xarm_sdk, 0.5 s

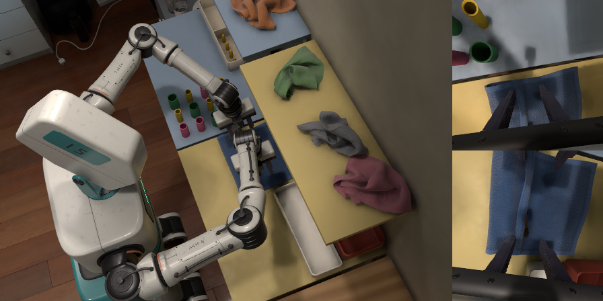R 498 49 41, 16 0 -99, 99 -1 16, 54. L 501 219 39, 16 0 -99, 99 -1 16, 54. Base. Camera 267 -600 1515, 9 46 -88, 93 -35 -9
right.set_servo_cartesian([498.1, 48.8, 40.5, 170.9, -0.1, 89.3])
right.set_gripper_position(357)
left.set_servo_cartesian([500.5, 218.8, 39.3, 171.1, 0.0, 89.4])
left.set_gripper_position(362)
base.move(0.0, 0.0, 0.0)

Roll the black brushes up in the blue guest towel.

right.set_servo_cartesian([517.0, 48.5, 40.7, 166.2, -0.1, 89.3])
left.set_servo_cartesian([517.3, 218.7, 36.1, 166.1, 0.2, 89.4])
base.move(-0.1, 0.0, 0.0)
